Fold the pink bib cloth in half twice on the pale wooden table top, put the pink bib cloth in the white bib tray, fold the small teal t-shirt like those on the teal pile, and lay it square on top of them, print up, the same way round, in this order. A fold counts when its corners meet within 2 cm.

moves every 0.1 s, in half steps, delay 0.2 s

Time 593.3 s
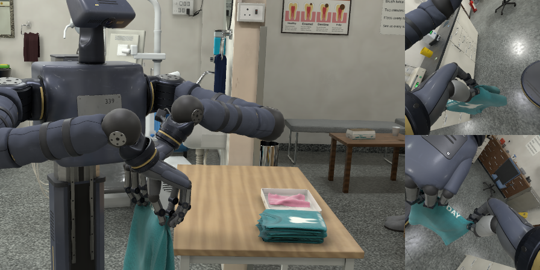C512 R485593501500600500587500549000t514538624i522552626m505549626r487547621l472549609e390562501 L469593530500600500587500549000t518464625i521448626m508449626r487453622l473451610e546561595

hold
hold
hold
hold
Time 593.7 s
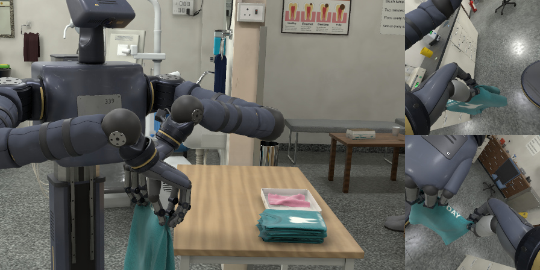C512 R485593501500600500587500549000t514538624i522552626m505549626r487547621l472549609e390562501 L469593530500600500587500549000t518464625i521448626m508449626r487453622l473451610e546561595

hold
hold
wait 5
B498500500
B489500500
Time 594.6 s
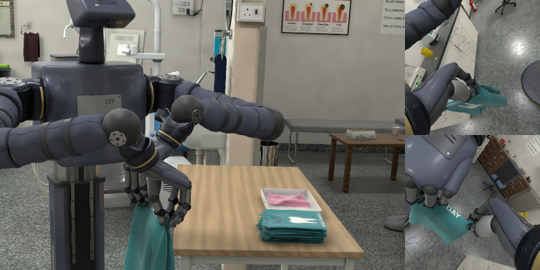C512 R485593501500600500587500549000t514538624i522552626m505549626r487547621l472549609e390562501 L469593530500600500587500549000t518464625i521448626m508449626r487453622l473451610e546561595

B474500500
B462500502
B459500503
B466500503
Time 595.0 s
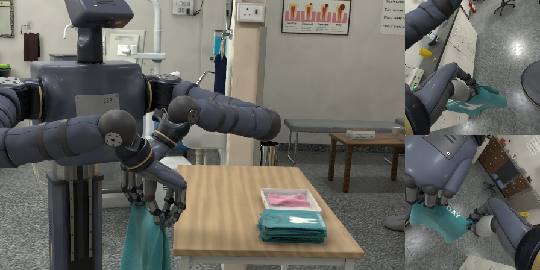C512 R480594508499600501588500548000t514538624i522552626m505549626r487547621l472549609e385562510 L464594537500600501587500549000t518464625i521448626m508449626r487453622l473451610e541561603

B481500502
B495500497
B501500484
B502500468
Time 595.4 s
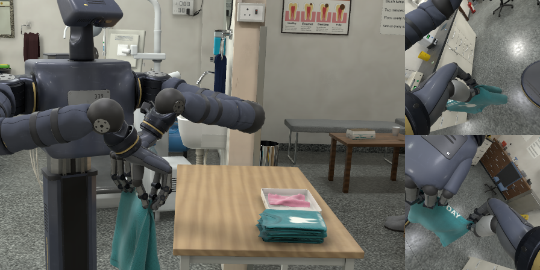C512 R475593519500600499587500549000t514538624i522552626m505549626r487547621l472549609e381562518 L459593548500600499587500549000t518464625i521448626m508449626r487453622l473451610e536561612

R492494503 L491496505 B501500454
R489492506 L489494506 B500500444
B499500436
R500504496 B500500431
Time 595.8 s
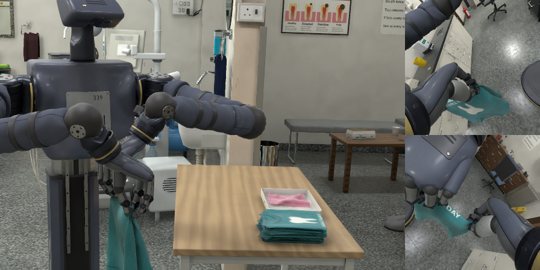C512 R459593511500600500593500537000t514538624i522552626m505549626r487547621l472549609e366562523 L447593542500600500593500538000t519464625i521448626m508449626r487453622l473451610e531561596

L501502498 B501500428
B500500428
B500500430
B500500436
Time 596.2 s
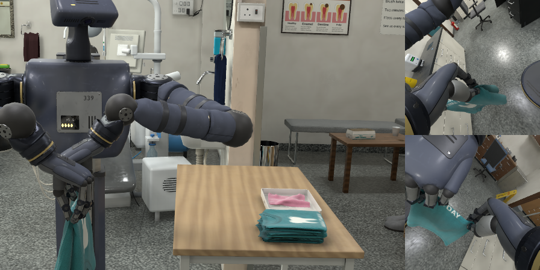C512 R430594502500600500599500517000t514538624i522552626m505550626r487547621l472549609e341562535 L424594535500600500599500517000t519464625i521448626m508449626r487453622l473451610e518561570

B500500444
B500500454
B501500466
R504498502 L504498502 B501500480
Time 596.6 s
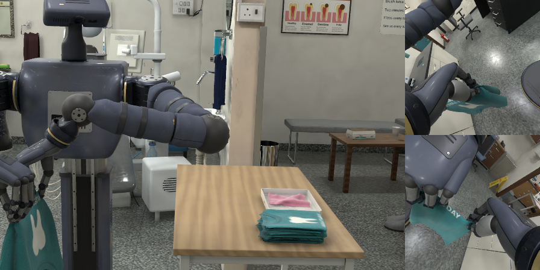C512 R404594501500600500600500499000t514538624i522552626m505550626r487547621l472549609e323562549 L405594535500600500600500499000t519464625i521448626m508449626r487453622l473451610e504561552

hold
R506500500 L504500500 B503500504
B507500510
B511500515
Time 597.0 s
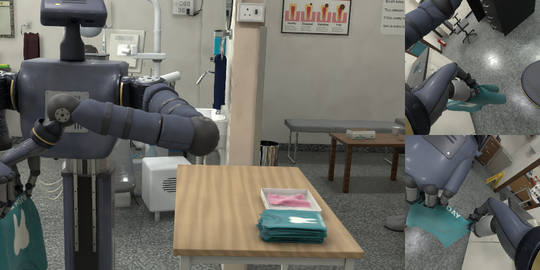C512 R400593501500600500600500496000t514538624i522552626m505550626r487547621l472549609e320562551 L402593535500600500600500496000t519464625i521448626m508449626r487453622l473451610e501561549

B516500519
R499500497 B521500524
L503500499 B524500529
R503500499 B528501535
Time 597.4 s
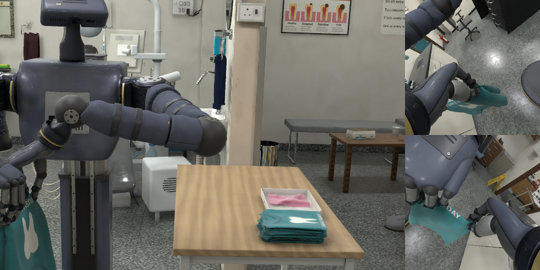C512 R408593494500600500600500502000t514538624i522552626m505550626r487547621l472549609e326562539 L408593527500600500600500502000t519464625i521448626m508449626r487453622l473451610e507561547

B533501540
B537501543
R502502496 B540502548
B543502553
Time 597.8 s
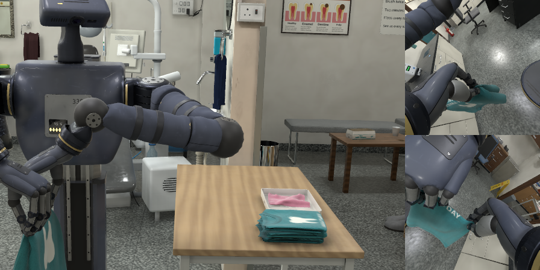C512 R427593481500600500599500513000t514538624i522552626m505550626r487547621l472549609e339562516 L422593514500600500599500514000t519464625i521448626m508449626r487453622l473451610e517561546

B547502556
B550503560
R503500499 L503500499 B553503565
B556503567
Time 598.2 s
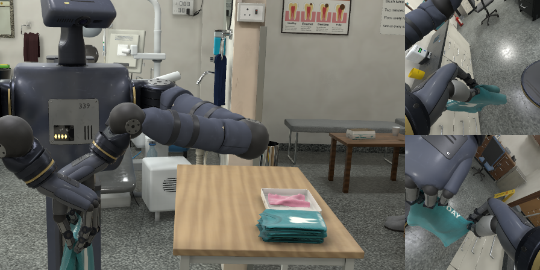C512 R455593466500600500595500531000t514538624i522552626m505550626r487547621l472549609e363562485 L445593498500600500595500531000t519464625i521447626m508449626r487453622l473451610e534561546

B558504570
B561504574
B563504575
B564505577
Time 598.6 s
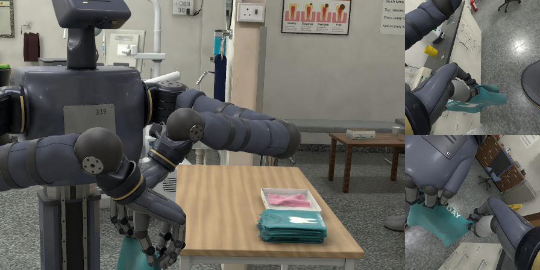C512 R494593454500600500586500550000t514538624i522552626m505549626r487547621l472549609e400562453 L477593483500600500586500551000t518464625i521448626m508449626r487453622l473451610e553561549

B566505580
B568505580
R503500503 B568506582
L501500503 B569506583
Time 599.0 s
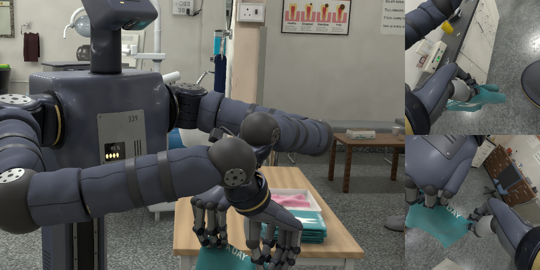C512 R540593451500600500571500570000t515538624i522552626m505549626r487547621l472549609e449562427 L517593475500600500571500570000t518464625i521448626m508449626r487453622l473451610e574561558

B570506581
B570506582
B569506583
B569506582
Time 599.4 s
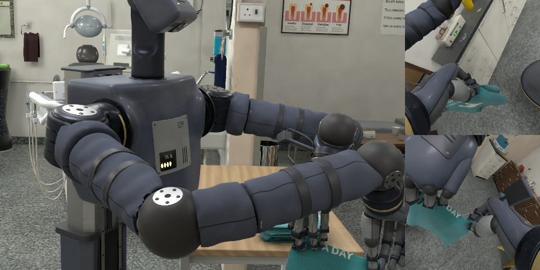C512 R588594461500600500551500586000t515538624i522552626m505549626r487547621l472549609e506562414 L559593478500600500550500586000t517464625i521448626m508449626r487453622l473451610e593561573

B569506581
B568506580
B566506578
B564506576
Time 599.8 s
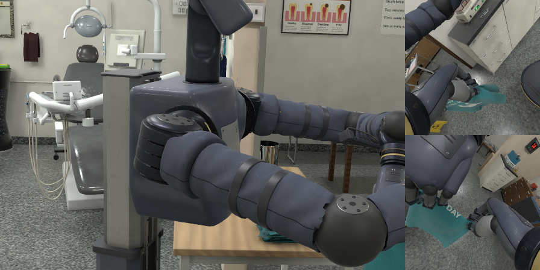C512 R632594483500600500527500596000t515538624i522553626m505549626r487547621l472549609e564562416 L599594491500600500526500596000t517464625i522448626m508449626r487453622l473451610e607561592

B563505574
B561505571
B559505569
B556504565
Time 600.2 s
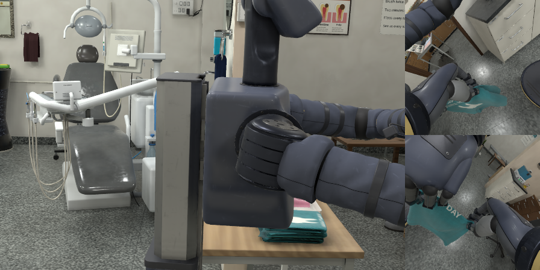C512 R665594512500600500503500600000t516538624i522553626m505549626r487547621l472549609e616562431 L631593513500600500503500600000t517464625i522448626m508449626r487453622l473451610e615561612

R497498501 B554504560
B551503557
B547503553
B544503550
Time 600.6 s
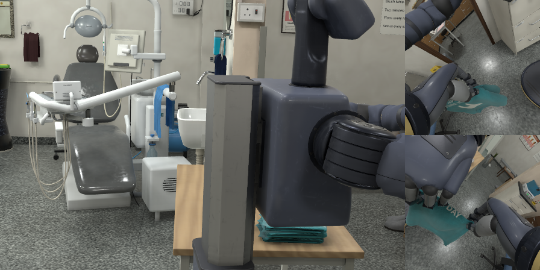C512 R688594543500600500482500598000t516538624i522553627m505549626r487547621l472549609e656562454 L655594537500600500482500598001t516464625i522448626m508449627r487453622l473451610e619561631

B541502545
R498498499 L498498499 B537502539
B533502536
B529501531
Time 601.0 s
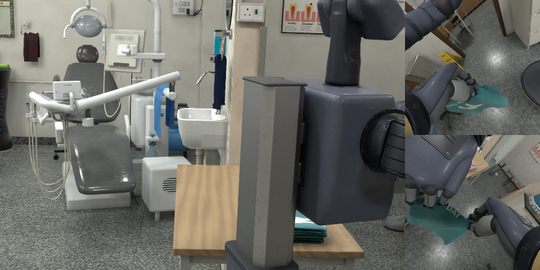C512 R701594570500600499467500594000t516538624i522553627m505549626r487547621l472549609e683562476 L669594558500600500467500594001t516464625i522448626m508448627r487453622l473451610e618561645

B525501524
B521501521
B517501517
R500498496 L499498497 B513500512
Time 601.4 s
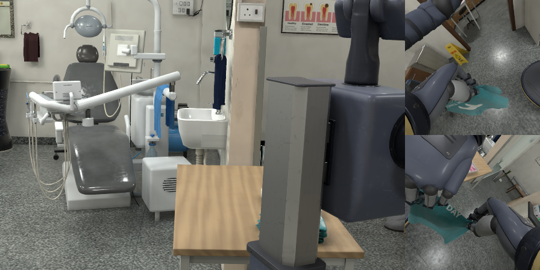C512 R706594587500600500458500591000t517538624i522554627m505549626r487547621l472549609e699562492 L676593572500600500458500591001t516464625i522448626m508448627r487453622l473451610e617561654

B509500507
B504500504
B501500505
R496498498 B500500512
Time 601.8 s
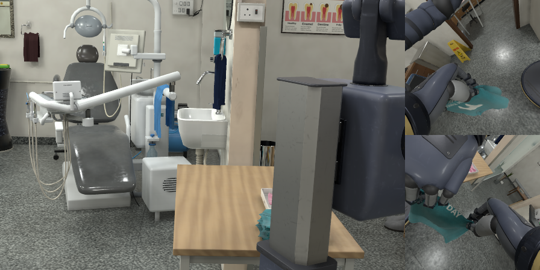C512 R709594591500600500456500590000t517538624i522554627m505549626r487547621l472549609e703562497 L679593577500600500456500590001t516464625i522448626m508448627r487453622l473451610e618561657

B501500522
R498500504 L498502504 B503500532
B504500540
R500500504 B504500546
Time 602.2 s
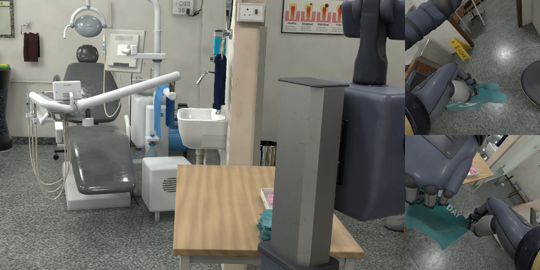C512 R706593599500600500451500587000t517538624i522554627m505549626r487547621l472549609e706562504 L676593582500600500450500587001t516464625i522448626m508448627r487453622l473451610e611561659

B504500553
R496498500 B505501560
L497498501 B505501566
B505501570
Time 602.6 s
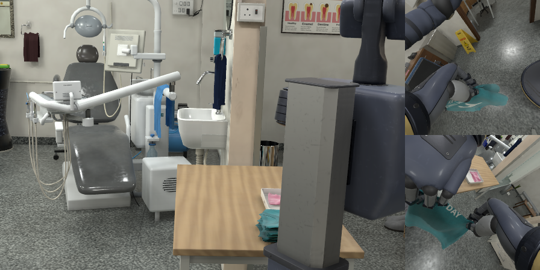C512 R695593619500600500437500578000t517538624i522554627m505549626r487547621l472549609e710562526 L669593598500600500437500578001t515464625i522448626m508448627r487453622l473451610e592561663

B506501574
B507501577
B506501578
B506501579
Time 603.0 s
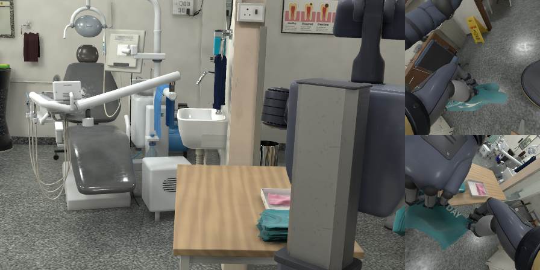C512 R674593645500600500421500562000t517538624i522554627m505548626r487547621l472549609e710562557 L653593618500600500421500561001t515464625i522448626m508448627r487453622l473451610e564561664

B506501579
B506501576
B506501573
B505501569
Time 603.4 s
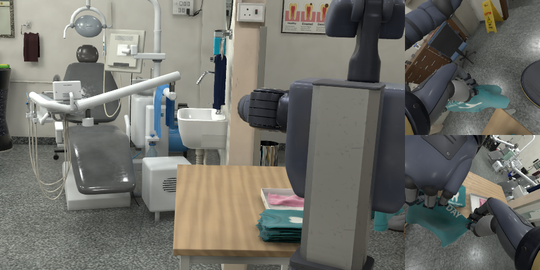C512 R646593666500600500409500541000t518538624i522554627m505548626r487547621l472549609e703562589 L633593635500600500409500540001t514464625i522448626m508447627r487453622l473451610e535561658

B505501563
B504501557
B504501550
R503500499 B503501543
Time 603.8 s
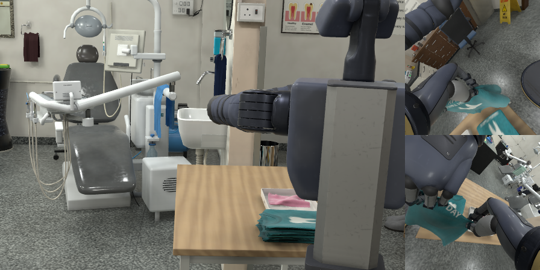C512 R621593677500600500402500522000t518539624i522554627m505548626r487547621l472549609e691562613 L614593644500600500402500522001t513464625i522449626m508447627r487453622l473451610e513561647

B502501534
B501501525
B501501516
R505498498 L503500497 B500501507
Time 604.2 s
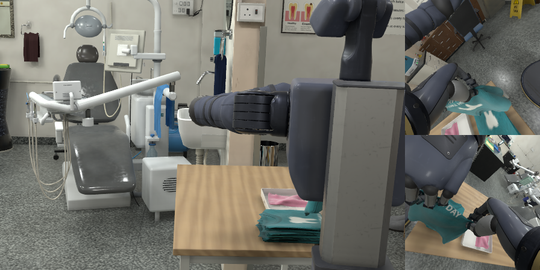C512 R606594681500600500401500511000t519539624i522554627m505547626r487547621l472549609e683562625 L602593648500600500401500511001t513464625i521449626m508447627r487453622l473451610e502561640

L504500500
hold
hold
hold
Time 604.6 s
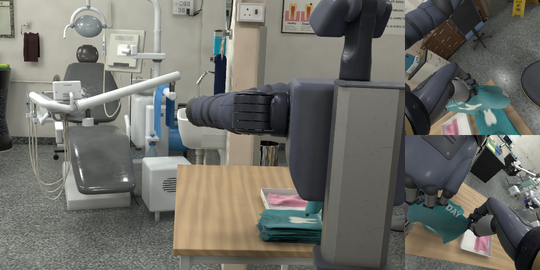C512 R605593681500600500401500510000t519539624i522554627m505547626r487547621l472549609e682562626 L602593648500600500400500510001t513464625i521449626m508447627r487453622l473451610e502561639

B500500500
hold
hold
hold
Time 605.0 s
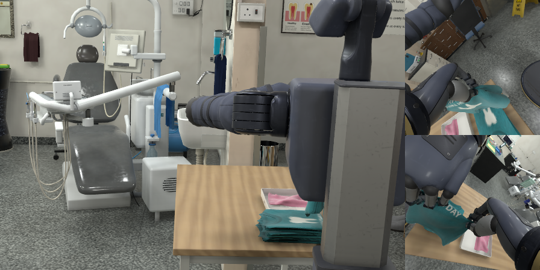C512 R605593681500600500401500510000t519539624i522554627m505547626r487547621l472549609e682562626 L602593648500600500400500510001t513464625i521449626m508447627r487453622l473451610e502561639

hold
hold
hold
hold
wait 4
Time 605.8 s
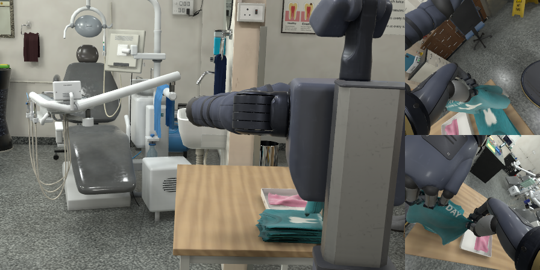C512 R605593681500600500401500510000t519539624i522554627m505547626r487547621l472549609e682562626 L602593648500600500400500510001t513464625i521449626m508447627r487453622l473451610e502561639

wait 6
B503500504
B512500517
B522501532
B527501536
R493504508 B524500528
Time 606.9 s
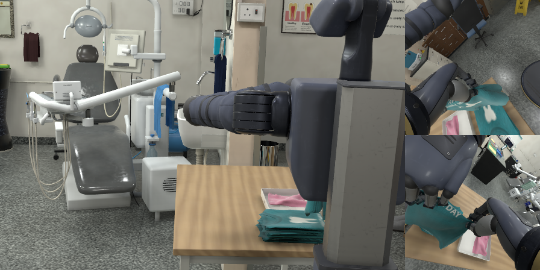C512 R597593686500600500400500504000t519539624i522554627m505547626r487547621l472549609e677562637 L596593652500600501400500503001t513464625i521449626m508447627r487453622l473451610e496561638

R500500500 B514500514
hold
hold
hold
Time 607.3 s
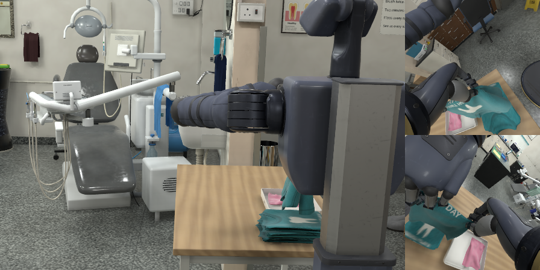C512 R589594696501600499400501499000t519539624i522554627m505547625r487547621l472549609e672562649 L589594662500600499400500498001t513464625i521449626m508447627r487453622l473451610e491561640

hold
hold
hold
hold
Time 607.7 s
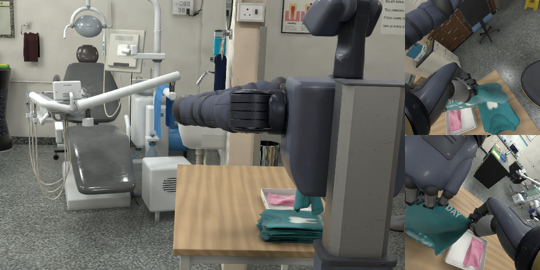C512 R589594694500600500400500499000t519539624i522554627m505547625r487547621l472549609e672562648 L589594661500600500400500498001t513464625i521449626m508447627r487453622l473451610e491561640

hold
R501498498
hold
hold
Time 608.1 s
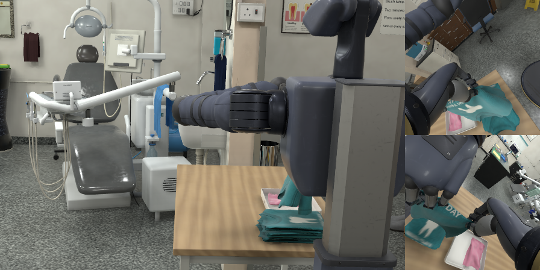C512 R589593694500600500400500498000t519539624i522554627m505547625r487547621l472549609e672562649 L589593660500600500400500498001t513464625i521449626m508447627r487453622l473451610e491561640

R500500500
hold
hold
R494500498 L494500500
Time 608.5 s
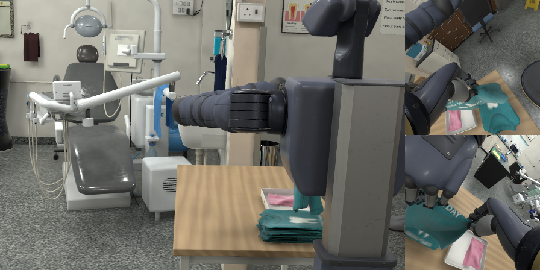C512 R589593694500600500400500498000t519539624i522554627m505547625r487547621l472549609e672562649 L589593660500600500400500498001t513464625i521449626m508447627r487453622l473451610e491561640

R486500498 L486500498
R476500497 L474500496500502500500
R464500494500502500500 L462500493
R455500495 L451500493500502500500
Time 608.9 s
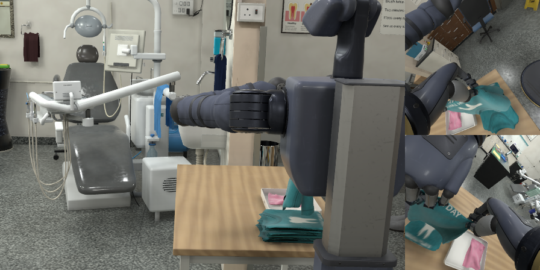C512 R586594694500600500400500498000t519539624i522554627m505547625r487547621l472549609e670562649 L586594660500600500400500499001t513464625i521449626m508447627r487453622l473451610e488561638

R448500494500502500500 L444500494
R444502494500502500500 L441502496500504500500
R441502496502504501500 L441502496
R443502496 L441502497
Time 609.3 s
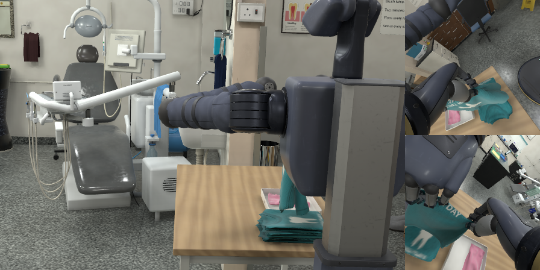C512 R575594692500600499400500500000t519539624i522554627m505547625r487547621l472549609e662562652 L574594659500600500400500501001t513464625i521449626m508447627r487453622l473451610e479562631

R445502497 L441502497498502499500
R442502498e451488508 L441504497
R442504500500502500500 L442504500e466490462
R442504500 L442504500
